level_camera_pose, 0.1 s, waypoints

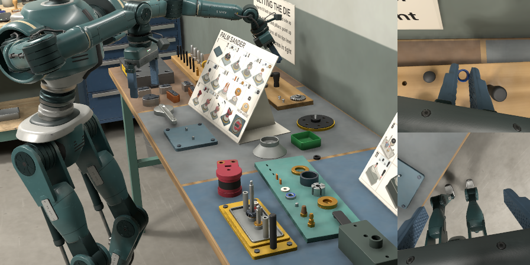R -187 569 1701, 0 100 0, -41 0 -91, 110. L 267 721 2418, 50 86 3, 5 1 -100, 17. Base. Camera 832, -2 39 92, 100 6 0
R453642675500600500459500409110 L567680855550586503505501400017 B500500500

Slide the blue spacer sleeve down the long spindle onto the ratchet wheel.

L567675855550587503505501400000
